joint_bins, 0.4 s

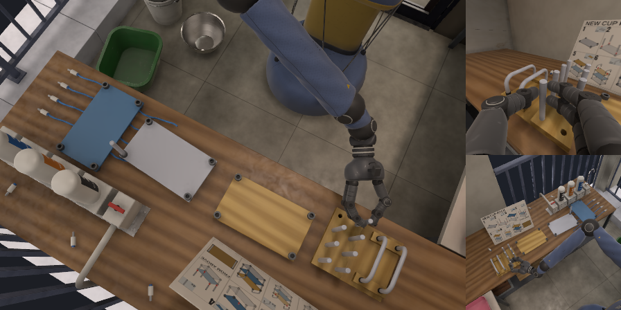R joints 102 -3 -124 96 -10 -57 -136, 869 371 105, 82 50 -28, 52 -86 0, 13, tips 0 -19 176, 15 16 178, -15 16 178. Torso joints 532. Base. Camera 1143 88 1112, -25 -14 -96, -48 88 0

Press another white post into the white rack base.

128 128 128 128 128 128 128 0 128 136 124 128 122 125 128 121 125 128 128 128 128
